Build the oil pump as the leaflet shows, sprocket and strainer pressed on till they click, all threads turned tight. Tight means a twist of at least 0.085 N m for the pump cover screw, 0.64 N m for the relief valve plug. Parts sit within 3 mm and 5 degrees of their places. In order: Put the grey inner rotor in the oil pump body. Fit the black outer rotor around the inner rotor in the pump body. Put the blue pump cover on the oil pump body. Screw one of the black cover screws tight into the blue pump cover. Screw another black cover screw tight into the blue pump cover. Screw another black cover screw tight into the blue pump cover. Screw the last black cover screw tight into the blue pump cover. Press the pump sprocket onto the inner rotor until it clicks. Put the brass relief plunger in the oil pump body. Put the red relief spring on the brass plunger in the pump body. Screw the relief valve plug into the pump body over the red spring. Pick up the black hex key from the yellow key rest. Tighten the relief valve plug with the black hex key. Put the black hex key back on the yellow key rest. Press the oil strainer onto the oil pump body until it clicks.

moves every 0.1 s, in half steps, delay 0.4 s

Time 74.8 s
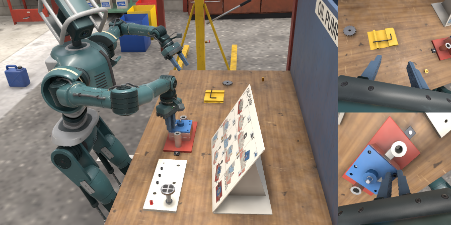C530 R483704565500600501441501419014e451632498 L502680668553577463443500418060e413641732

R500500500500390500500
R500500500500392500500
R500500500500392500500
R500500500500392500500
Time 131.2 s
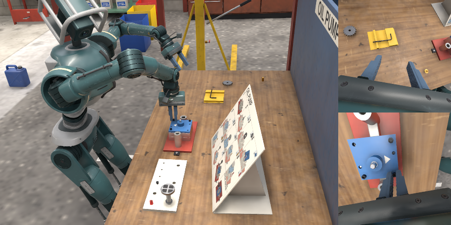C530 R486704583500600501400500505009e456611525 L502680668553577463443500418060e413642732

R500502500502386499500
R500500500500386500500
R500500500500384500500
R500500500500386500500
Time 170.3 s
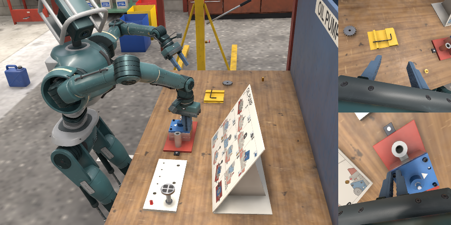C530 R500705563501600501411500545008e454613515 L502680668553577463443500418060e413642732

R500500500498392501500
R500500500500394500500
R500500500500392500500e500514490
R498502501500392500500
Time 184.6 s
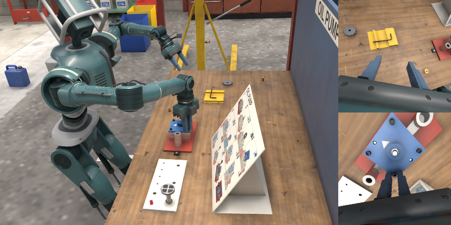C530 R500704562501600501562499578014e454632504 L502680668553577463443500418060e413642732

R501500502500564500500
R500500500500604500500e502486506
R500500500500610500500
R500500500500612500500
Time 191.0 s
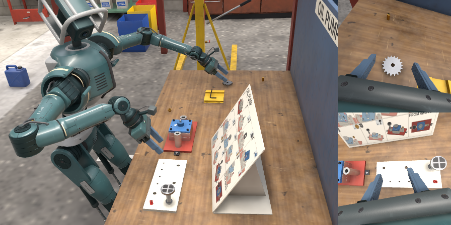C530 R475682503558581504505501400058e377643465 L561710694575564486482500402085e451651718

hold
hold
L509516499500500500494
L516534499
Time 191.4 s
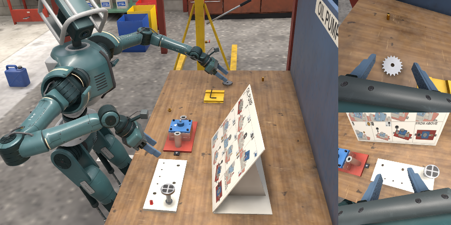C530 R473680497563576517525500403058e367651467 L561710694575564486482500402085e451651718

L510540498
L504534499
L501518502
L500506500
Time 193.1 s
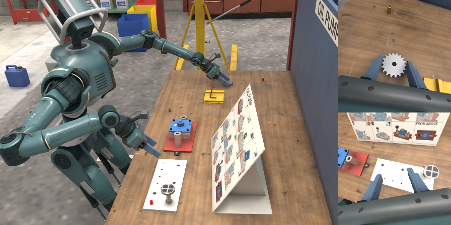C530 R473680497562576517526500403058e367651467 L563718693576564486483500402053e454655715

hold
L495482493
L489464481
L476454456
L463454433
L457458421e488484511
L452460414
L452460414
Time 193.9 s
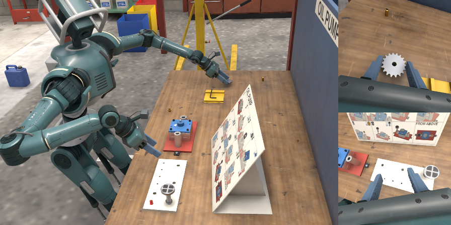C530 R473680497562576517526500403058e367651467 L562713690576564487483500401053e452654717

L452460414
L452462414500500500500
L452464411
L452466411
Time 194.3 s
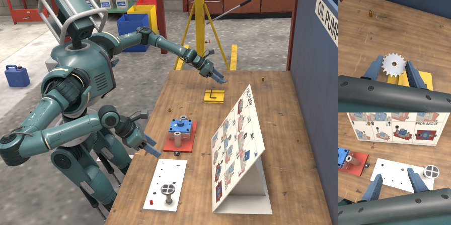C530 R473680497562576517526500403058e367651467 L552704672576564487483500401053e449651719

L451468410500498500500e534498476
L450472411e540500470
L449476409e546502461
L450482411e548506454
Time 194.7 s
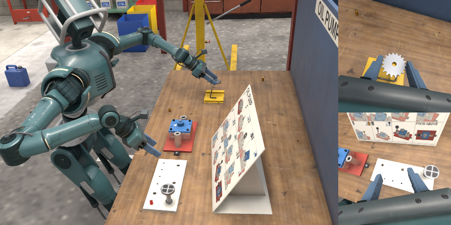C530 R473680497562576517526500403058e367651467 L541696653576564487483500401053e451651718

L450484408e553506446
L449488406
L450492408
L447496407
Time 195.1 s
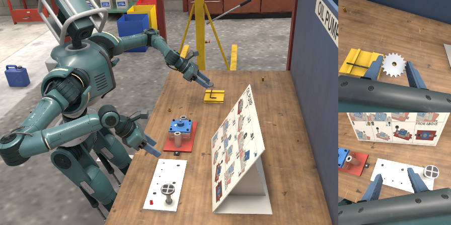C530 R473680497562576516526500403058e367651467 L530690633576564488484500401053e460651711

L447500407e548512405
L449504409e542508400
L449504406501498502500e539498392
L450506408e534470388
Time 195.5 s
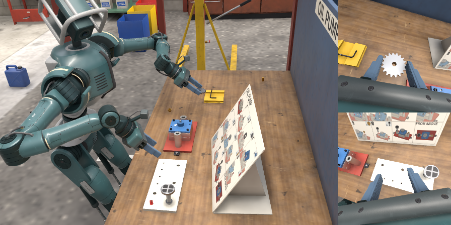C530 R473680497562576516526500403058e367651467 L518687613576564488484500401053e471654697

L447508407e527448388
L451508417e514444395
L457512425e504446402
L472520449e497458429
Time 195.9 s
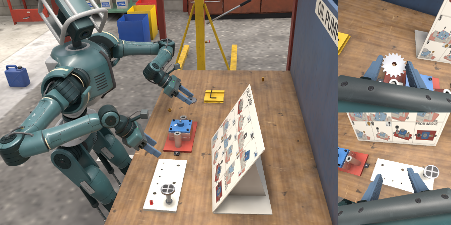C530 R473680497562576516526500403058e367651467 L506688592576564489485500401053e481655674

L484524474e498488462
L494516492e498504490
Le499504496
hold
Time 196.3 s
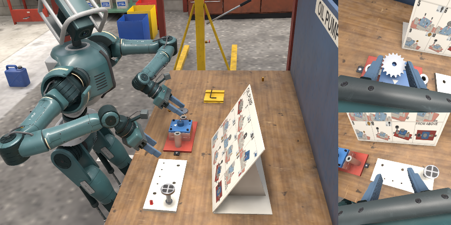C530 R473680497562576516526500403058e367650467 L497691574576564489485501401053e485644650

hold
hold
L500502500499494498500e499498491
L500506500498488497500e497490478
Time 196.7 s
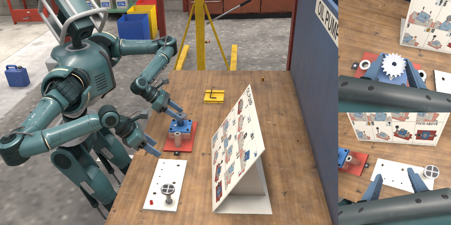C530 R473680497562576517526500403058e367651467 L495694572576564489485500401053e484642645

L499508498499490498500
L499510498e497488485
L500510500500498500500
L500504500
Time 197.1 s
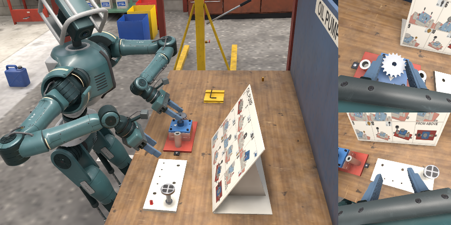C530 R473680497562576517526500403058e367651467 L495694573577564491488500401053e484642644

L500504500
L500504500
L500504500
L500506500
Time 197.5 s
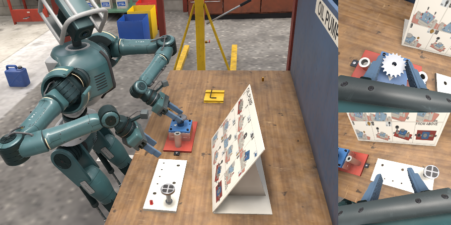C530 R473680497562576517526500403058e367650467 L495696572577563494492500400053e483640641

L500506500
L500508500
L500510500
L500510500
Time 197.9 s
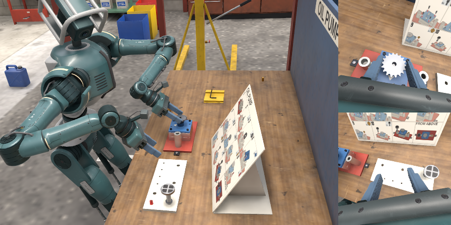C530 R473680497562576517526500403058e367650467 L495697572577563494492500400053e483641641

hold
L500500500
hold
hold
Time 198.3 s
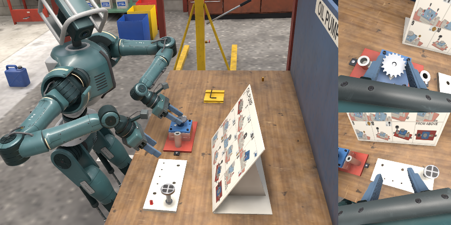C530 R473680497562576517526500403058e367650467 L495699572577563494492500400053e483642641

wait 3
L498508504
L496516505
L493524507
L491532509
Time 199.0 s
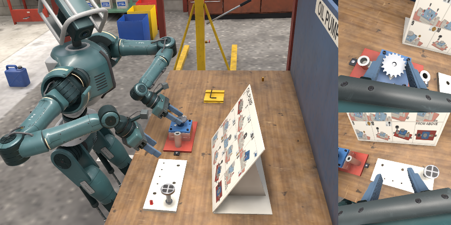C530 R473680497562576517526500403058e367651467 L495699572577563494492500400053e483642641

L491538509e499510496
L491538509e499502496
L494530509e502500499
hold
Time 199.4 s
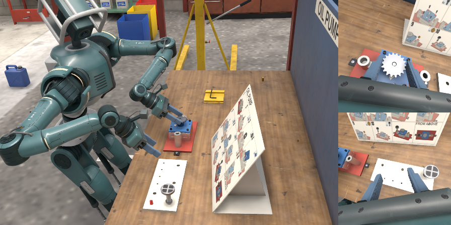C530 R472680497563576517526500403058e367650467 L495699573579561493492498400054e483642641

L497520507
L500510503e500488500
L503500500e500480500
L506492498
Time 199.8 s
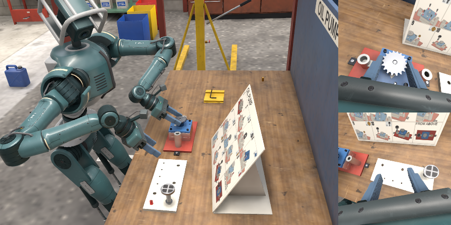C530 R472680497563576517526500403058e367651467 L495700573580560492492498400053e483641639

hold
L504490499
hold
hold
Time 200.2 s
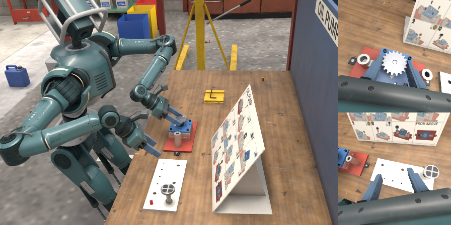C530 R473680497562576517526500403058e367650467 L495700573577563493492499400053e483639639

L500500500500500500500
hold
hold
hold
L500500500500500500519
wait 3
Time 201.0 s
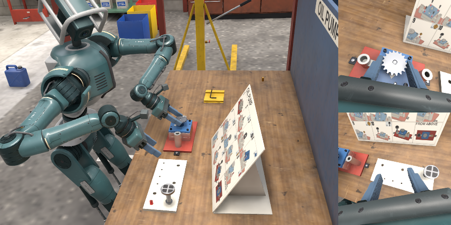C530 R473680497562576517526500403058e367650467 L495700573577564493492500400053e483639639

L500490500
L497466500499500498500
L501450509
L517448532500502500500
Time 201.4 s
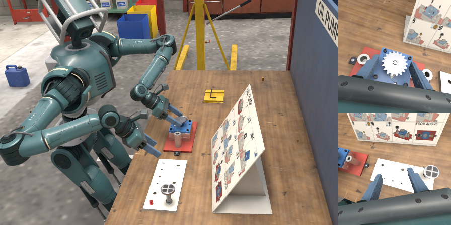C530 R473680497562576517526500403058e367650467 L495700573577564493492500400072e483639639

L535462556500506500496
L552484571500508500500
L563504580500508500497e494484609
L567512582500508500500
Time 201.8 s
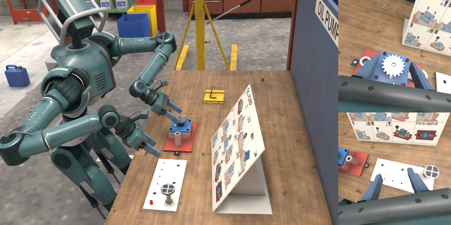C530 R473680497562576517526500403058e367650467 L495694573577563493492499400072e483635641

L565514579500508500500
L566514581500508500500
L567516582500508500496e467502596
L566514581502508499500e464498584
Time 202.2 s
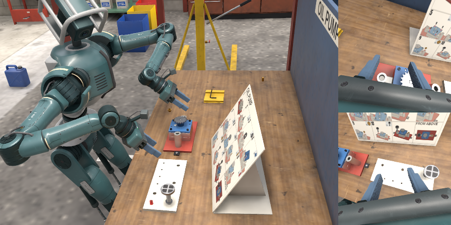C530 R473680497562576517526500403058e367651467 L506690588577563489486499401067e483630662

L565514579502508499500e462506575
L565514579500508500500e461506569
L567514582500508500496
L565514579500508500500
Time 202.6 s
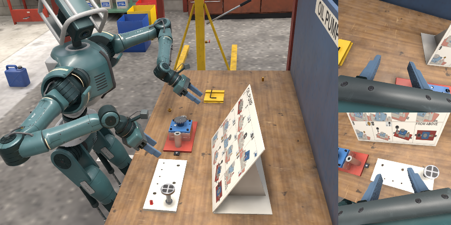C530 R473680497562576517526500403058e367650467 L521693606576563484480499402063e478631685

L565514579501508502500
L565514579500508500500
L566514581500508500496e478518528
L565516582500508500500e487516516
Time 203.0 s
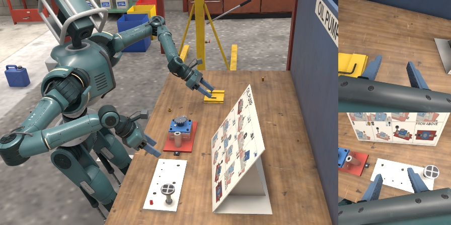C530 R473680497562576517526500403058e367651467 L535696624575563479474500404059e469632700

L562514578500508500500e495506506
L558512569500508500500e502506499
L552512564500508500496e505506494
L549510559502506499500e510522493
